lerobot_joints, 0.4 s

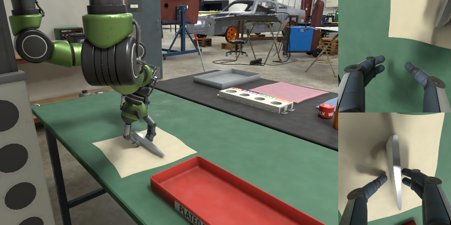R joints -41 -7 87 20 -96 51, 311 -7 24, 24 -5 -97, 95 -18 24, 31, tips 0 -25 145, 12 24 146, -12 24 147. L joints -13 -6 95 2 -110 6, 413 145 75, 31 -4 -95, -94 12 -31, 43, tips 0 31 146, 12 -29 146, -12 -29 146. Torso joints 811. Base. Camera -230 -706 450, 65 68 -35, 72 -70 -2
{"right_j1.pos": -40.9, "right_j2.pos": -6.9, "right_j3.pos": 86.7, "right_j4.pos": 20.1, "right_j5.pos": -96.3, "right_j6.pos": 50.8, "right_grip.pos": 25, "right_thumb_x.pos": 0.0, "right_thumb_y.pos": -24.8, "right_thumb_z.pos": 145.5, "right_index_x.pos": 11.5, "right_index_y.pos": 23.6, "right_index_z.pos": 146.2, "right_middle_x.pos": -11.5, "right_middle_y.pos": 23.7, "right_middle_z.pos": 146.6, "left_j1.pos": -12.8, "left_j2.pos": -6.2, "left_j3.pos": 94.9, "left_j4.pos": 2.3, "left_j5.pos": -110.3, "left_j6.pos": 5.8, "left_grip.pos": 34, "left_thumb_x.pos": 0.0, "left_thumb_y.pos": 30.8, "left_thumb_z.pos": 145.6, "left_index_x.pos": 11.5, "left_index_y.pos": -29.3, "left_index_z.pos": 146.3, "left_middle_x.pos": -11.5, "left_middle_y.pos": -29.3, "left_middle_z.pos": 146.3, "t1.pos": 810.9, "forward.pos": 0.0, "left.pos": 0.0, "turn_left.pos": 0.0}

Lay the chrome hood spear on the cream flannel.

{"right_j1.pos": -40.8, "right_j2.pos": -6.8, "right_j3.pos": 86.3, "right_j4.pos": 20.1, "right_j5.pos": -96.0, "right_j6.pos": 50.5, "right_grip.pos": 15, "right_thumb_x.pos": 0.0, "right_thumb_y.pos": -19.0, "right_thumb_z.pos": 145.3, "right_index_x.pos": 11.5, "right_index_y.pos": 20.3, "right_index_z.pos": 146.2, "right_middle_x.pos": -11.5, "right_middle_y.pos": 18.7, "right_middle_z.pos": 146.6, "left_j1.pos": -12.8, "left_j2.pos": -6.2, "left_j3.pos": 94.8, "left_j4.pos": 2.3, "left_j5.pos": -110.3, "left_j6.pos": 5.8, "left_grip.pos": 34, "left_thumb_x.pos": 0.0, "left_thumb_y.pos": 31.1, "left_thumb_z.pos": 144.9, "left_index_x.pos": 11.5, "left_index_y.pos": -29.4, "left_index_z.pos": 146.7, "left_middle_x.pos": -11.5, "left_middle_y.pos": -29.4, "left_middle_z.pos": 146.7, "t1.pos": 810.9, "forward.pos": 0.0, "left.pos": -0.1, "turn_left.pos": 0.0}
